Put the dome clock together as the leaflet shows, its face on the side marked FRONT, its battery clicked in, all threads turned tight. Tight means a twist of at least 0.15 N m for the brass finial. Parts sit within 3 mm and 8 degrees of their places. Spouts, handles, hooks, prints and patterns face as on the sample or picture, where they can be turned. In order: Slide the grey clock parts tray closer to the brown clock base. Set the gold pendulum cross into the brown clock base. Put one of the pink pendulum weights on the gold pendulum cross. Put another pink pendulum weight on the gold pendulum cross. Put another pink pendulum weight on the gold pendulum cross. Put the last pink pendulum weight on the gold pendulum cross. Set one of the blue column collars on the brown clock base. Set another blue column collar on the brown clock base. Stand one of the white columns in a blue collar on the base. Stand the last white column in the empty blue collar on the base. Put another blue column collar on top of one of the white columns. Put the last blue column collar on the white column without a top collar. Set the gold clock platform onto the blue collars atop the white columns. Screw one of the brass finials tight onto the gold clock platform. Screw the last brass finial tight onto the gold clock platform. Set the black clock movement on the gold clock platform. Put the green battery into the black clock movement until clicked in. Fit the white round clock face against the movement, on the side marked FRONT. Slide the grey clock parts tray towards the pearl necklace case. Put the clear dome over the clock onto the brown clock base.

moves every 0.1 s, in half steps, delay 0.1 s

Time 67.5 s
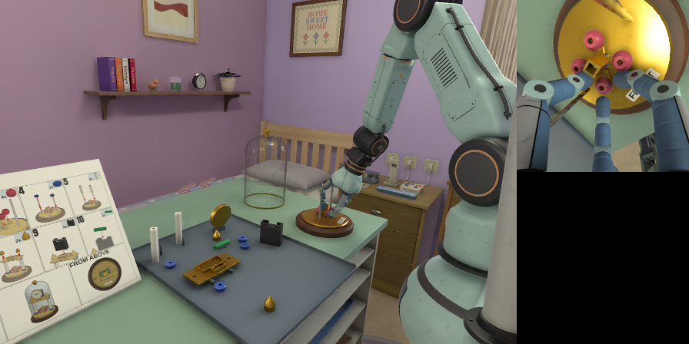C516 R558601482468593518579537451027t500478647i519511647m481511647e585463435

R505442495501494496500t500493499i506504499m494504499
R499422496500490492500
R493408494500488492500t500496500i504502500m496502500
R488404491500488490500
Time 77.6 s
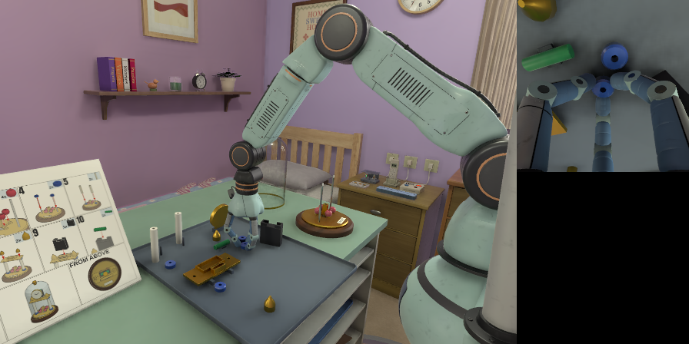C516 R492612446500600499600500500020t500482646i516509646m484509647e540481420

hold
R500482500
R502462500
R505438503
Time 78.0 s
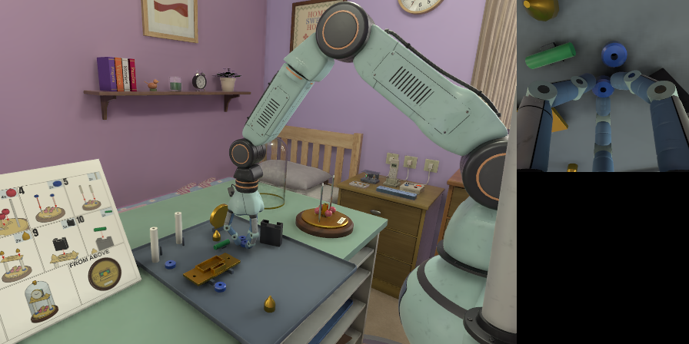C516 R492608446500600499600500500020t500482646i516509646m484510647e541478419

R512418509
R525408517
R539410528500502500500
R557424542t500507497i491496496m510493495
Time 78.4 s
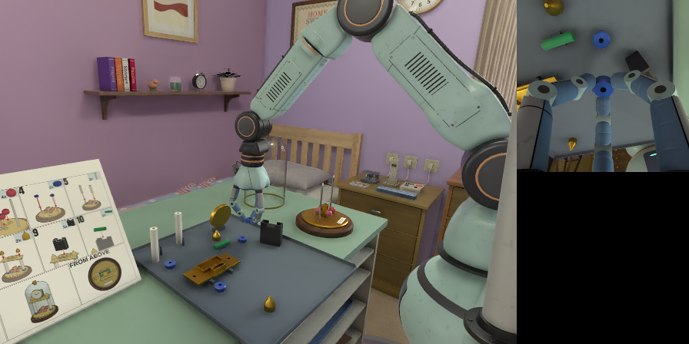C516 R496592449500600500600500500020t500482646i516509646m484510647e549470417

R569442553t500508497i490495495m511492495
R578460559t500509496m511492494
R583472562500502498500i490495495
R585476562t500508497i491496496m511493495
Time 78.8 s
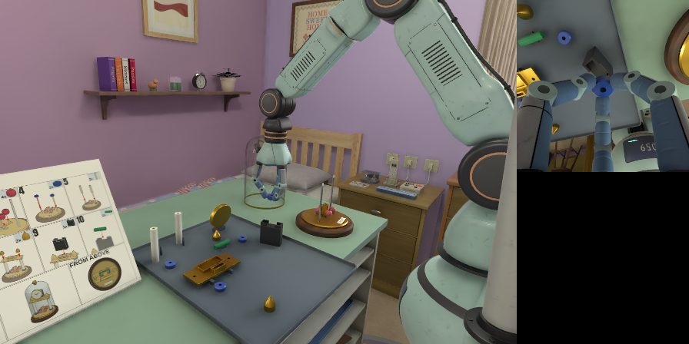C516 R512580460499600499600501499020t500483646i516509646m484509647e562461417

R583476562t500509496i490495495m512493494
R585472562500502500500t500507497i492496496m510494495
R585472562t500508496i491495495m511493494
R583470562t500506498i493497497m509494496
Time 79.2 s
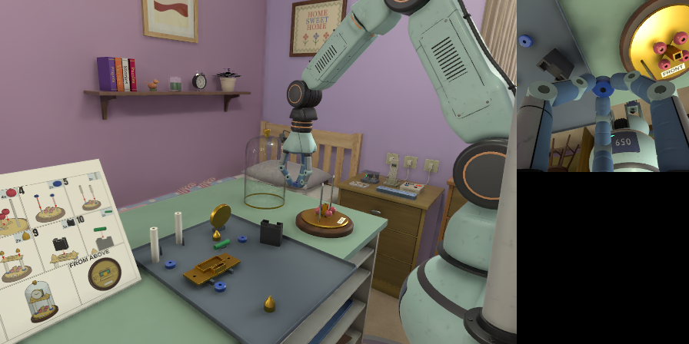C516 R533573476499600499600501498020t500483646i516509646m484509647e575457420

R581468562t500507497m510494495
R583466562t500508497i491496496m511493495
R582466560500502498500t500509496i490495495m512493494
R578472557
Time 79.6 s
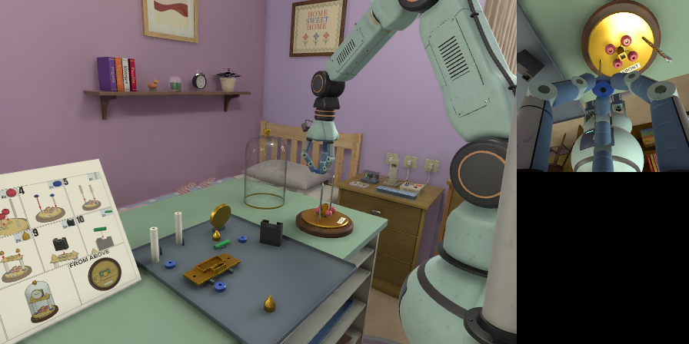C516 R551566489499600499600501497020t500483646i516509646m484509647e582456423

R571480553
R551498539
R534510525t500507497i492496497m510493495
R514510511t500506497i493496497m509494495
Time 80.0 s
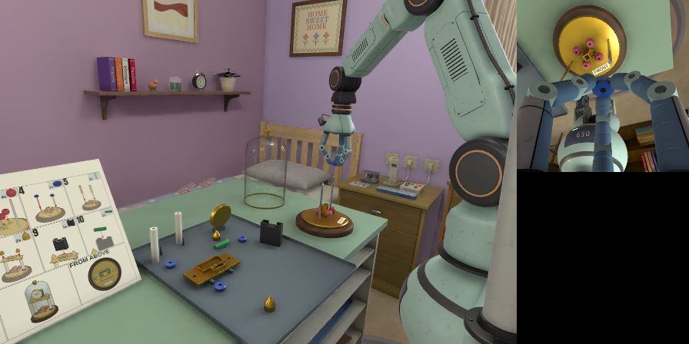C516 R563565498499600499600501497020t500483646i516509646m484509647e586457427

Rt500506498m509494496
R500500500i493497497
hold
R500502502
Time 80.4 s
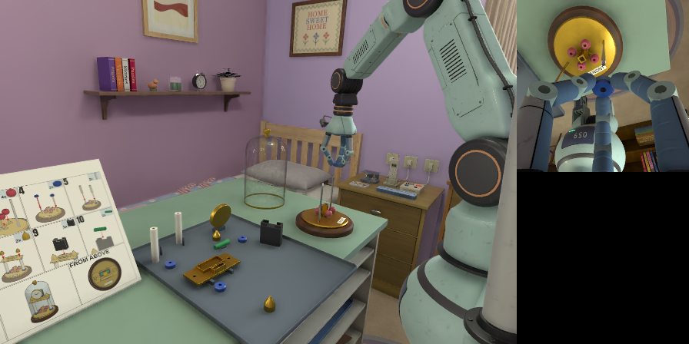C516 R563565498499600499600501497020t500483647i516509646m484509647e586457427

R497514505
R494526511
R494534511
R494534509
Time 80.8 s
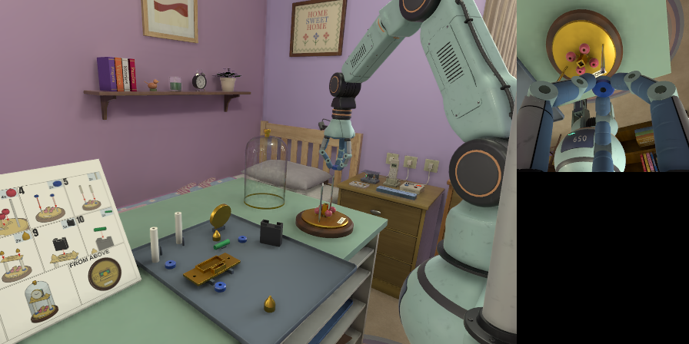C516 R563569500499600499600501497020t500483647i516509646m484509647e585459429

R497530504
R500524500
R500514500
hold
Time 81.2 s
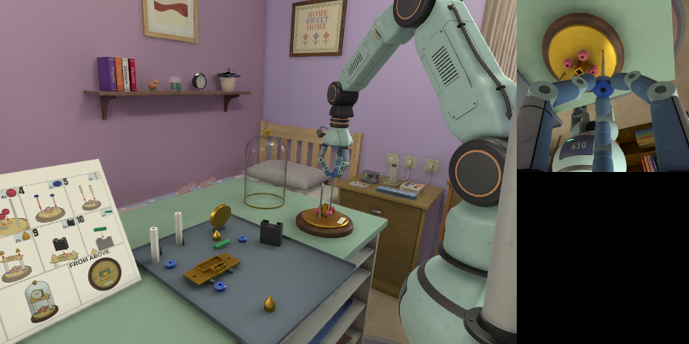C516 R562575500499600499600501497020t500483647i516509646m484509647e584461433

hold
hold
R500516500
R500534500
R500550500
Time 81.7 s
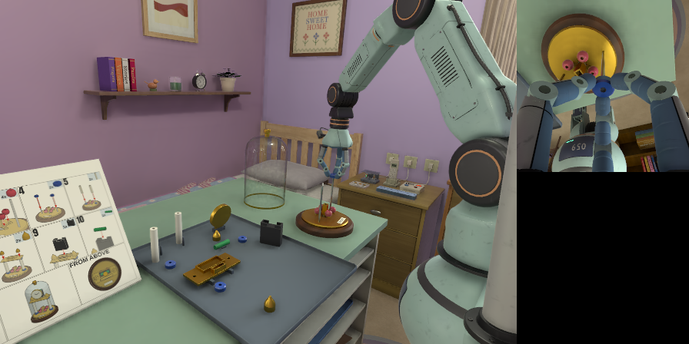C516 R562578500499600499600501497020t500483647i516509646m484509647e583463435

R500558502
R500564502i494496497
R500560500
R500552500
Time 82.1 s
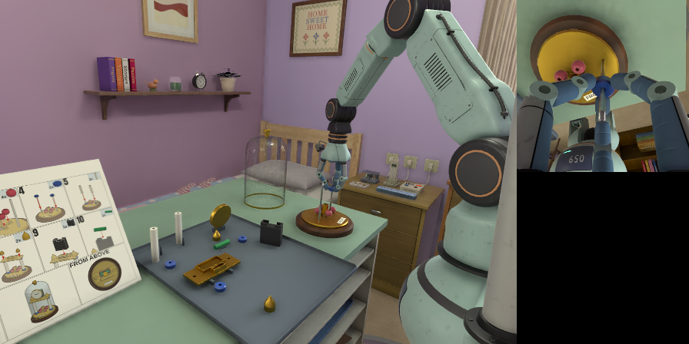C516 R562591501499600499600501497020t500483647i516509646m484509647e581468441

R500538502t500505497i496498498m507496496
R500522500t500502499i498499499m502499499
Rt500499500i501501500m499500500
Rt500497500i503502500m497501500
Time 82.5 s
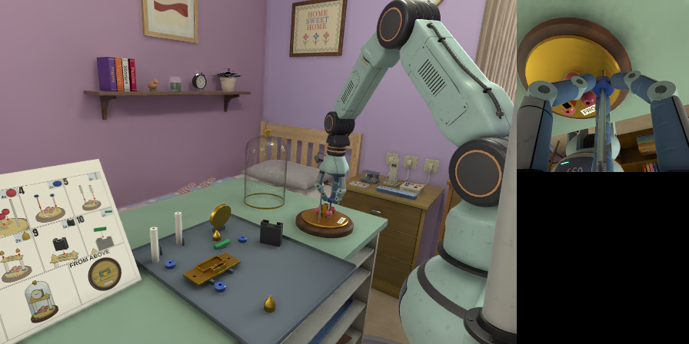C516 R562598500499600499600501497021t500482647i516509646m483510647e580471444

Rt500495500i504503500m496502500
Rt500492500i506504500m494504500
Rt500495500i503502500m496503500
Rm498501500
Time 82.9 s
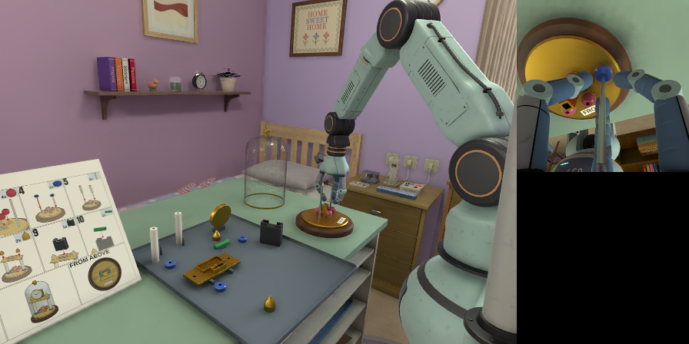C516 R562598500499600499600501497030t500477647i520512646m480511647e580471444

hold
hold
R500486502
R500466502t500496500i503502500m497502499
R500442500
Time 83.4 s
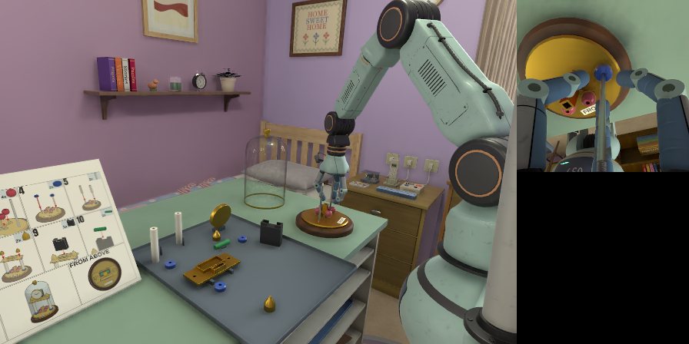C516 R562595501499600499600501497035t500474647i522513646m478513647e581469442

R500422498t500497500
R500412498m499501500
R495414497
R478434487
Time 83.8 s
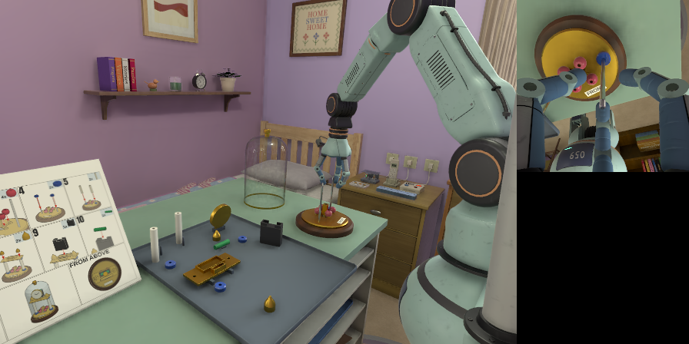C516 R562581501499600499600501497042t500471647i525515646m475514646e583463436

R458456475
R437480460
R421502449
R415514448
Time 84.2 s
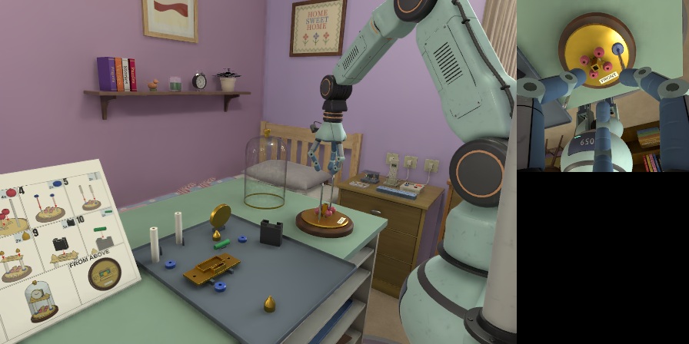C516 R553570495499600499600501497042t500471647i525515646m475515646e582459428

R415522446500498500500
R415524446
R413524445
R415524448
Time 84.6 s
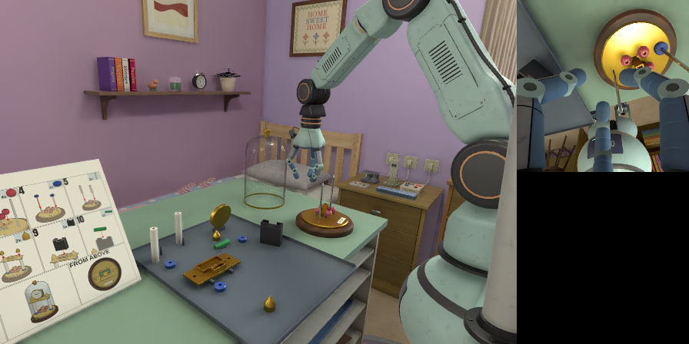C516 R535574484500600500600500498042t500471647i525515646m475515646e574460425

R417524448
R417524448500498502500
R415526446
R415528446
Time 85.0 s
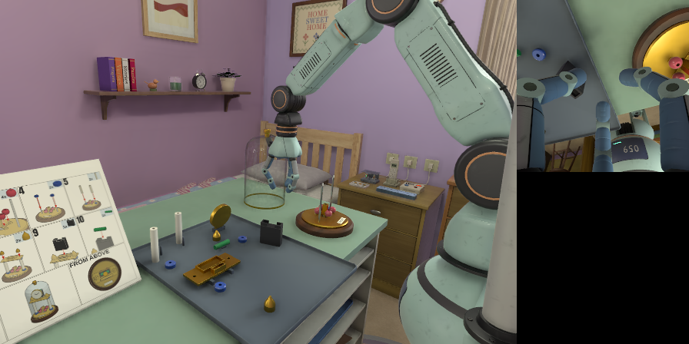C516 R516580472500600500600500498042t500471647i525515646m475515646e564463423

R419530449
R422542451
R431556457500498500500
R448568467
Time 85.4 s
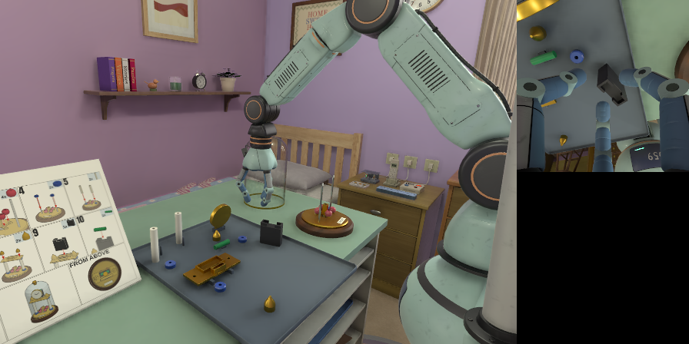C516 R496589459500600500600500499042t500471647i525515646m475515646e550471421

R466570479
R482560488
R493542496
R498522500
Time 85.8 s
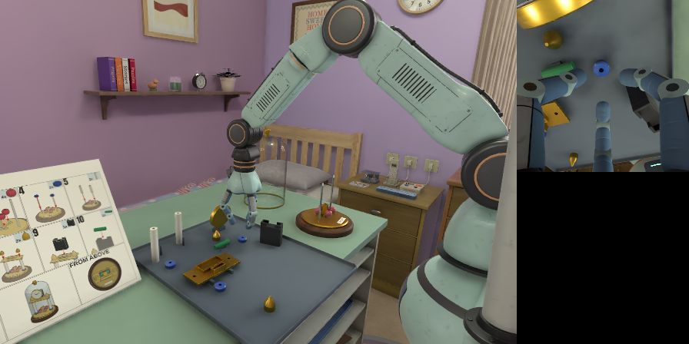C516 R490602455501600500600499499042t500471647i525515646m475515646e543479423

hold
hold
hold
R502516500500498500500
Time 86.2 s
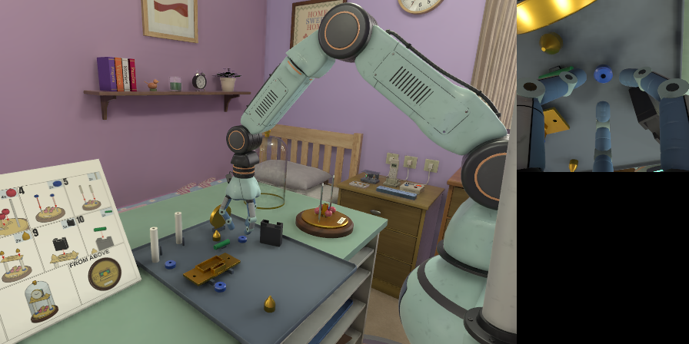C516 R489604455500600500600500499042t500471647i525515646m475515646e542480423

R504532501
R502538500
R500532500
R500520500
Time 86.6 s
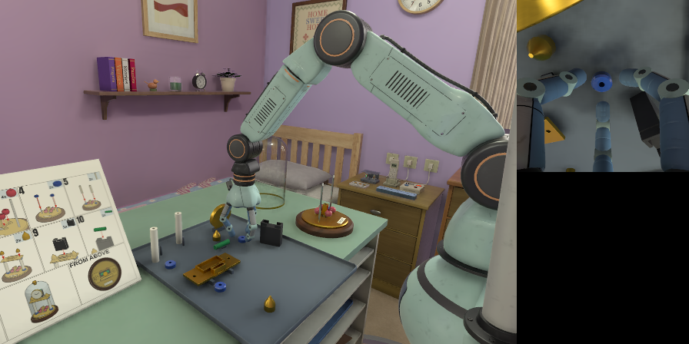C516 R490611455501600500600499500042t500471647i525515646m475515646e540484425

hold
hold
Rt500505500i496498500m504498500
hold
Rt500505500i496498500m504498500
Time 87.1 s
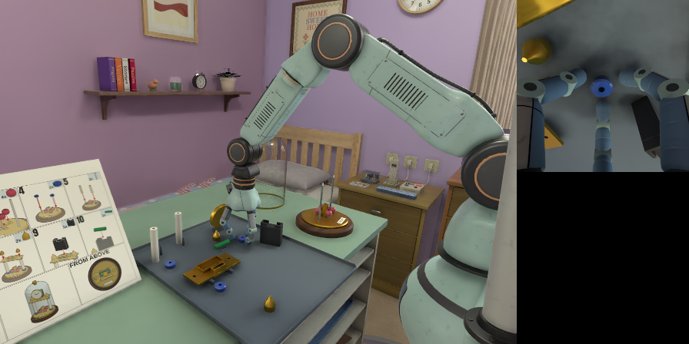C516 R490612455500600500600500500041t500472647i524514646m475514646e540484425

Rt500505500i496497500m504498500
Rt500505500m504498500
Rt500505500i496497500m504498500
Rt500505500i496498500m504497500
